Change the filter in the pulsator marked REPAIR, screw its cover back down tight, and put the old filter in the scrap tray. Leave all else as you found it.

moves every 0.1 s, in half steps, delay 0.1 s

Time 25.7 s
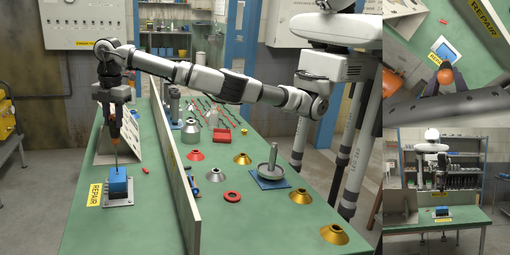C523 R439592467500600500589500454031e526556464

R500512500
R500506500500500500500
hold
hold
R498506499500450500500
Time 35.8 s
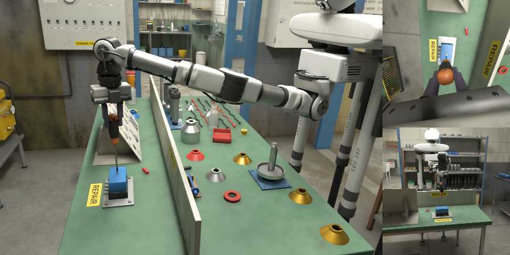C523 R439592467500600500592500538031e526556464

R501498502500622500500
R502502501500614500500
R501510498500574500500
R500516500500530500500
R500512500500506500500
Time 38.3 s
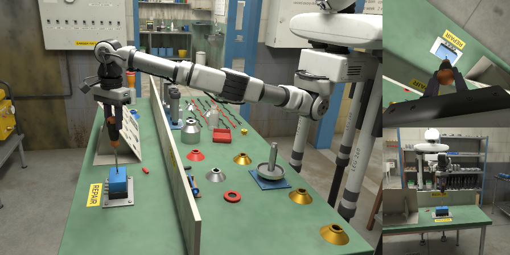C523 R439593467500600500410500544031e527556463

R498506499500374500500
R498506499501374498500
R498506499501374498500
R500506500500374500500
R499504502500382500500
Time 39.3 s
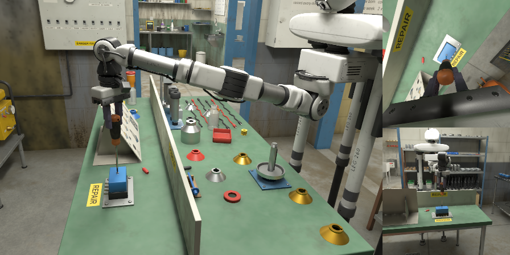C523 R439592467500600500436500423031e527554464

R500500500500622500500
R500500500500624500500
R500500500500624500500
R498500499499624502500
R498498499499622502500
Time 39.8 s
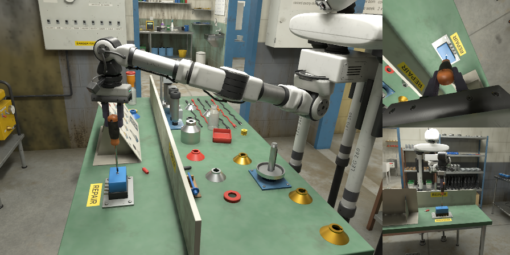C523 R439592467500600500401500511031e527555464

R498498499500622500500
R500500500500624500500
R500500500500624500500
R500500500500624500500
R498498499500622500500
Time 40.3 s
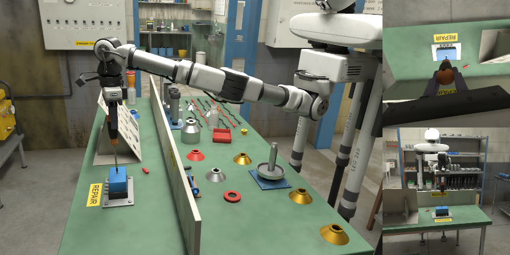C523 R439592467500600500475500597031e527555463

R498498501500622500500
R499498502500624500500
R499500502500624500500
R500500500500624500500
R500500500500624500500
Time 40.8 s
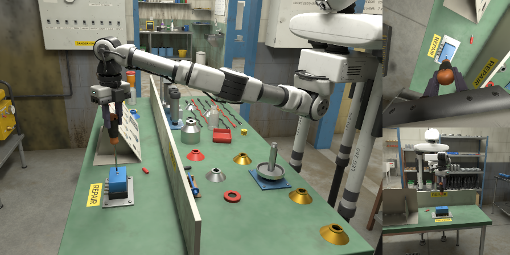C523 R438592467500600500574500567031e526556464

R502500501500624500500
R502500501500622500500
R502500501500622500500
R500500500500616500500
R500508500500576500500
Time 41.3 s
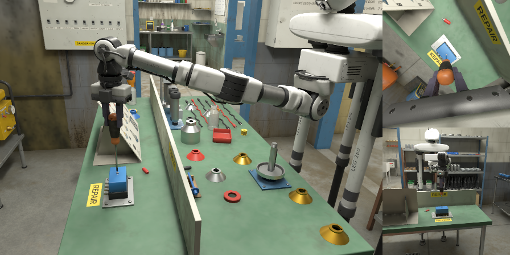C523 R439592467499600500593501464031e527556463

R499516502
hold
R500506500500500500500
hold
hold
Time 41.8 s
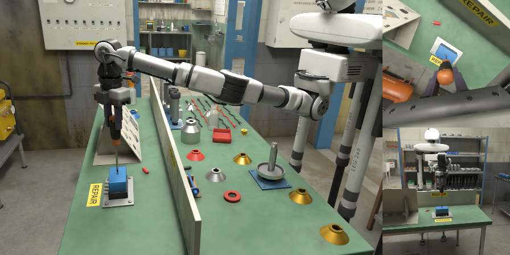C523 R439593467500600500583500444031e527557463

R498506499500450500500
R498506499500402500500
R498506499500378500500
R498506499500376500500
R498506499500374500500
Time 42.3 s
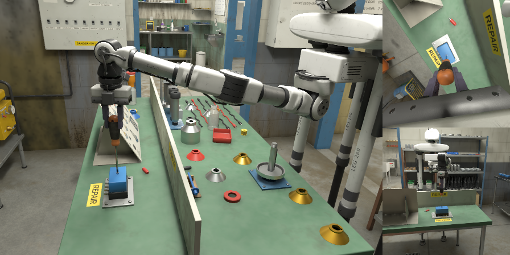C523 R439593467500600500600500505031e527557463

R498506499500374500500
R498506499500374500500
R498506499500376500500
R500506500500376500500
R500506500500374500500
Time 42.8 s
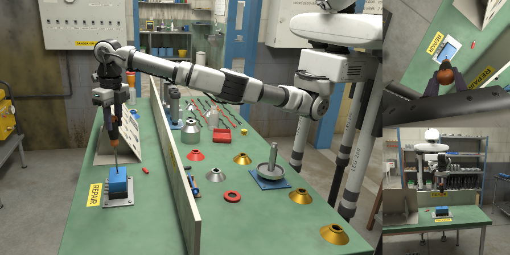C523 R439593467500600500541500591031e527556463

R501506498500374500500
R501506498500374500500
R500506500500374500500
R500506500500374500500
R500506500500376500500e499506496
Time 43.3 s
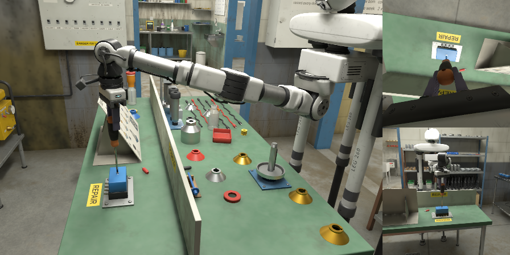C523 R439593467500600500437500578031e527556463

R500506500500376500500
R498506499500374500500
R498506499500374500500
R498506499500374500500
R500506500500374500500
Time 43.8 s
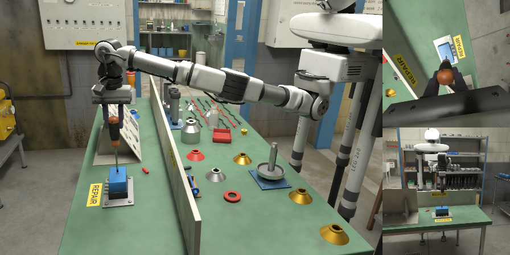C523 R439593467500600500402500480031e527556463

R500506500500374500500
R500504500500382500500
R498496499501424498500
R498490499501476498500
R500488500500542500500
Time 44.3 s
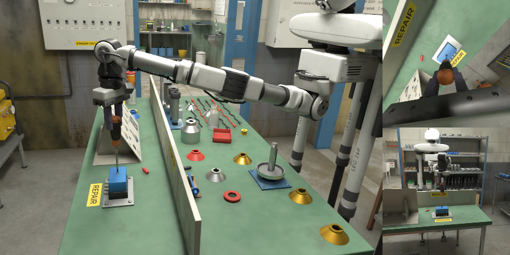C523 R439593467500600500452500412031e527555463

R502492499499592502500
R501498498500618500500
R499500498500622500500
R498500499500624500500
R500500500499624502500
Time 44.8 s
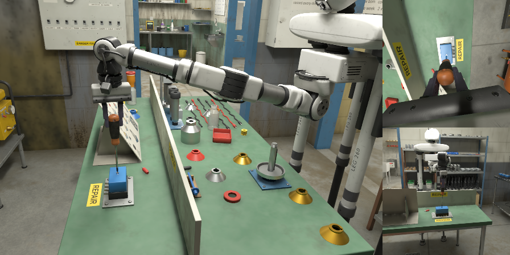C523 R439592467500600500402500478031e527555464

R500500500500624500500
R500500500500622500500
R498500499500622500500
R498498499500624500500
R500498500500624500500
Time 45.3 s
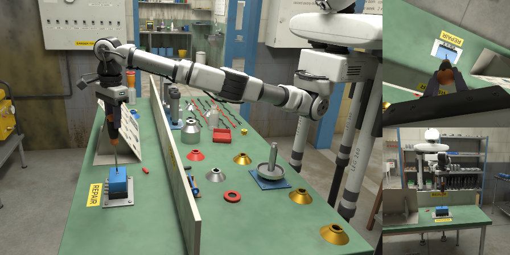C523 R439592467500600499436500577031e527555464

R499500502502624501500
R500500500502622501500
R498500499500622500500
R500498500500624500500
R499500502500624500500
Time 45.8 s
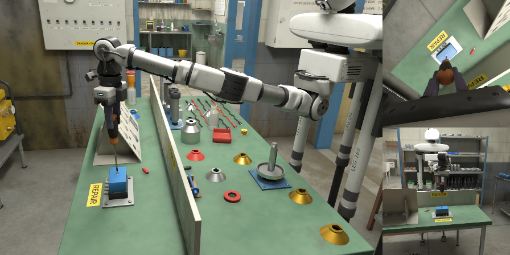C523 R439592467500600500540500592031e527556464

R499500502500624500500
R499500502500624500500
R502498501500624500500
R502500501500622500500
R502500501500622500500
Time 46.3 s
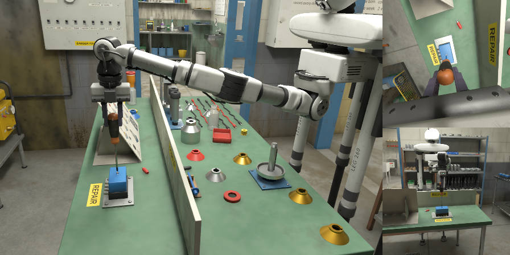C523 R439592467500600500600500506031e526556464

R500502500500616500500
R500508500500576500500
R500514500
R500512500
R500506500500500500500
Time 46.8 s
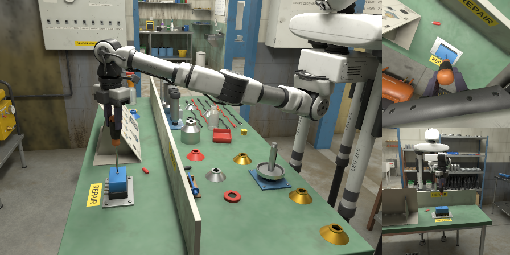C523 R439593467500600500583500444031e527557463

hold
hold
R498506499501450498500
R498506499500402500500
R500506500500378500500
R500506500500376500500
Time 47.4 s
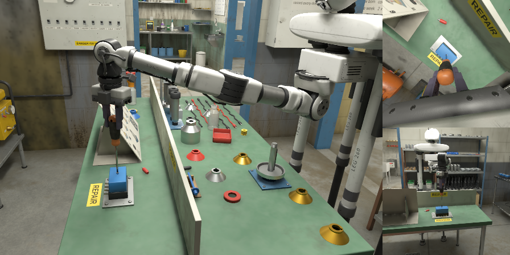C523 R439593467500600500596500472031e527557463

R498506499502374501500
R498506499502374499500
R498506499500374500500
R500506500500374500500
R500506500500374500500
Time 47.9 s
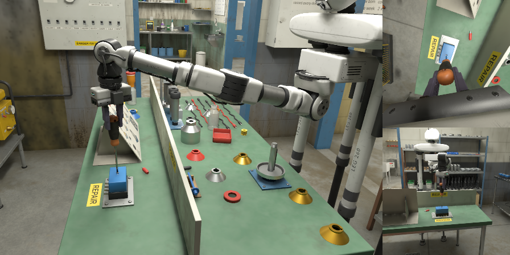C523 R439593467500600500569500573031e527556463

R498506499502374501500
R498506499500374500500
R500506500500374500500
R500506500500376500500
R500506500500376500500
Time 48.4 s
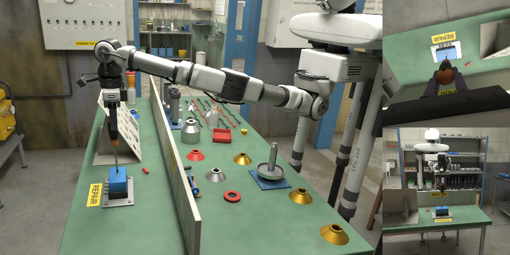C523 R439593467500600500466500594031e527556463

R500506500500374500500
R500506500500374500500
R500506500500374500500e497506497
R498506499501374498500
R498506499501374498500
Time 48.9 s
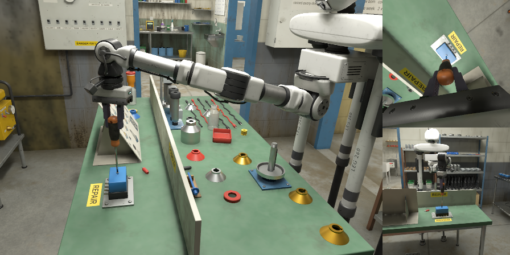C523 R439593467500600500401500513031e527555462

R500506500500374500500
R500506500500374500500
R500504500500382500500
R498496499501422498500
R500490500501476498500
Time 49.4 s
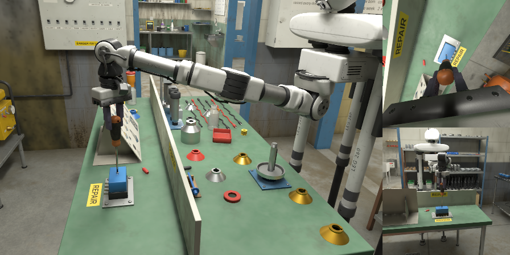C523 R439593467500600500442500419031e527555462

R500488500500542500500
R500492500499592502500
R500498500499618502500
R501500498500622500500
R501500498500624500500
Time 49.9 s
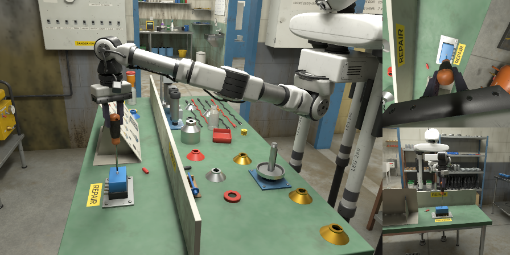C523 R439592467500600500414500448031e527554463

R500500500500624500500
R498500499500624500500
R498500499500622500500
R498500499499622502500
R500498500499624502500
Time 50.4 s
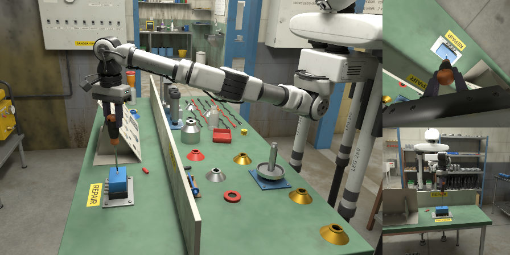C523 R439592467500600500415500552031e527555464

R500498500500624500500
R499500502500624500500
R498500501500622500500
R498498499500622500500
R500498500500624500500
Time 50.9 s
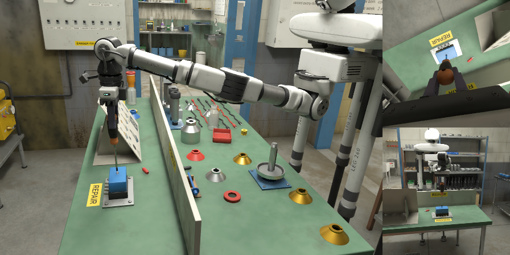C523 R439592467499600500497500600031e527556463

R500500500500624500500
R500500500500624500500
R499500502500624500500
R501500502500624500500
R501500502500622500500
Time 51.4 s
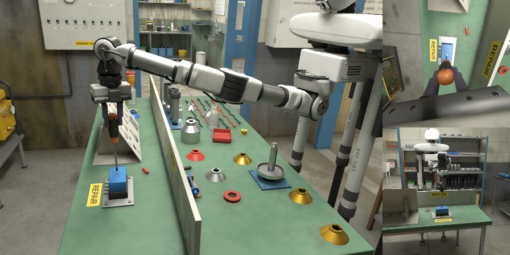C523 R439592467499600500588501548031e527556464

R502500501500622500500
R500502500500616500500
R500508500500576500500
R500514500
R502512501
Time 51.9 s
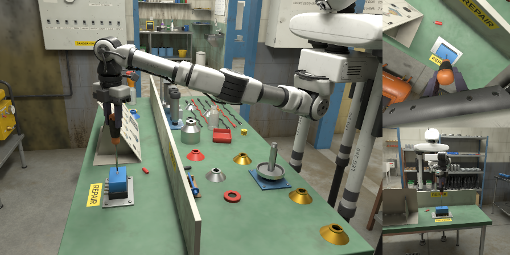C523 R439592467499600500584501445031e527557463

R500506500500500500500
hold
hold
R500506500501454498500
R500506500501408498500
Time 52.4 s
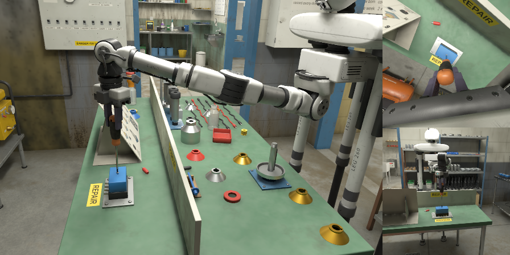C523 R439593467499600500582500443031e527557463

R500506500500384500500
R500506500500384500500
R498506499501382498500
R498506499502382499500
R500506500500382500500
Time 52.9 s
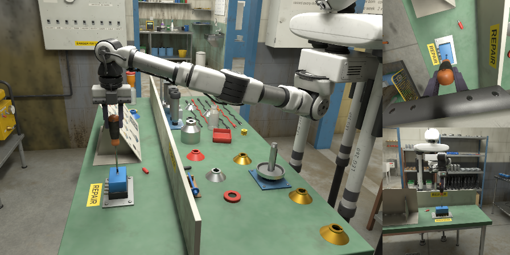C523 R439593467499600500595501531031e527557463

R500506500500382500500
R501506498502382501500
R501506498502382501500
R500506500501384498500
R498506499501384498500
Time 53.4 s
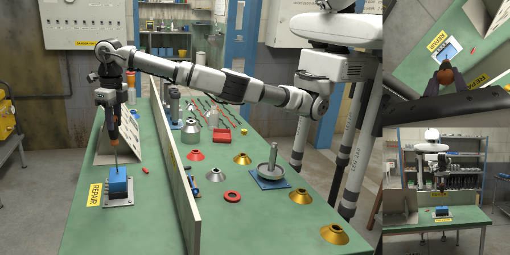C523 R439593467499600500522501597031e527556462

R500506500500382500500
R500506500500382500500
R500506500500382500500
R500506500500382500500
R500506500500382500500
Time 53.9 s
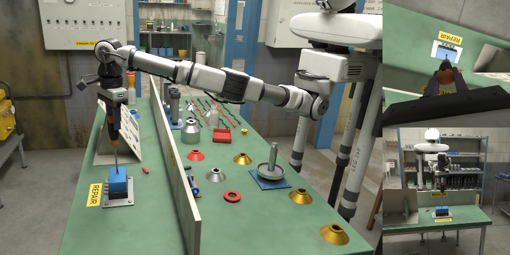C523 R439593467500600500428500570031e527555463

R500506500500382500500
R500506500501382498500
R500506500501382498500e500508500
R500506500500382500500
R500506500500382500500
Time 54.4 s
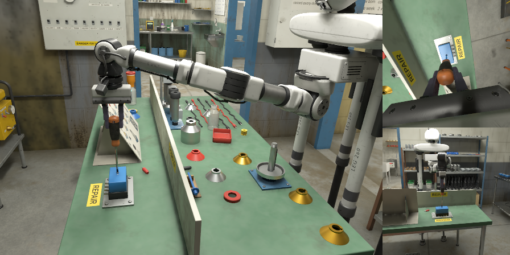C523 R439593467500600500403500474031e527555463

R500506500501382498500
R500506500501390498500
R500506500500428500500
hold
hold
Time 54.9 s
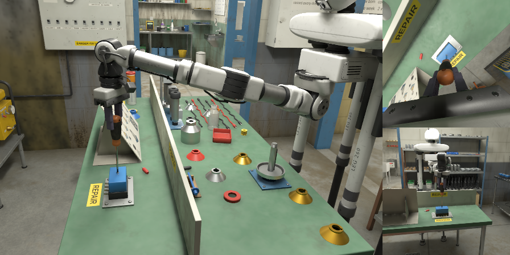C523 R439593468500600499461499408031e528555462

R498506499501498498500
hold
hold
R501488498500500500505
R499474496
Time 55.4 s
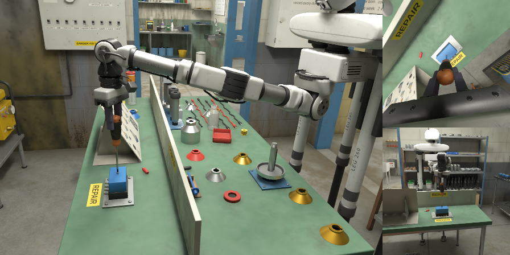C523 R439593467500600500463500407031e527555463

R501470480498502508500
R503480459492508516500
R504484416481522532500
R505482388474536543500
R510484370470548544500
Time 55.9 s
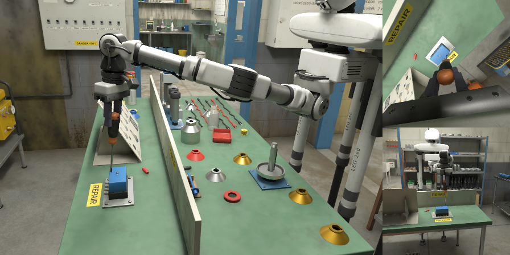C523 R439588459488599493457489410031e534551454

R512490369467558531500
R514504369466562510500
R516520370464560486500
R520542377459554460500
R525560389455544443500
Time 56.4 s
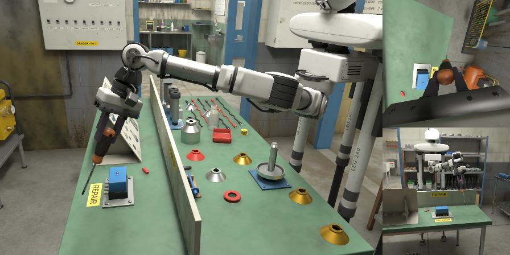C523 R442587425464591480425459449031e553552434

R523574415453532436500
R520580439453522436500
R512582476460512448500
R505580505472506464500
R499576527487502480500
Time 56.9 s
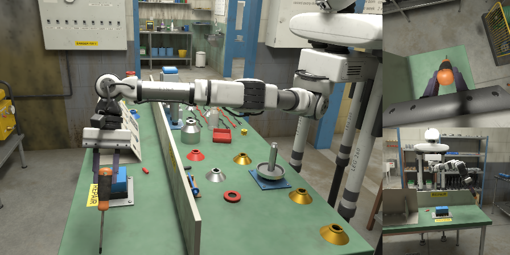C523 R447606405502587451402492482031e536560448

R496570540
R492566554504500501500
R491566566510500503500
R489572565514500502505
R489580559514500502500
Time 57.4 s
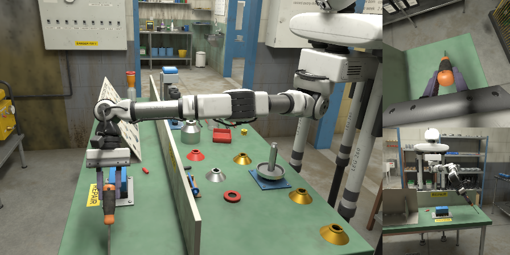C523 R446624416508585447401499484032e532568451

R492582547514500502500
R494578538514500502500
R495570526512500503500
R497562518508500502500
R499548510506500502500
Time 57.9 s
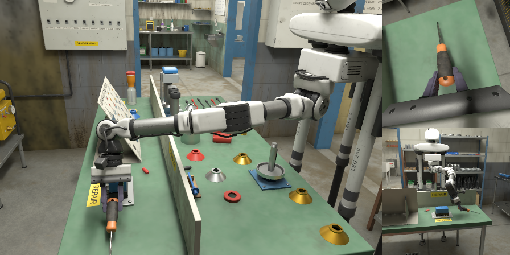C523 R444642427507590456401500484032e529577453

R499532504506500502520
R500516500
hold
hold
hold
